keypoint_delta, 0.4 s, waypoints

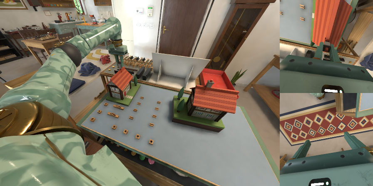R 476 294 -275, 1 100 0, 35 0 94, 110. L -135 283 611, 1 100 0, -94 1 34, 21. Base. Head 39 42. Camera 537, 0 67 74, 100 0 0

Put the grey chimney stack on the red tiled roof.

R501500499498501502498499502 L499504501519501492480501506 B500500500 E498500
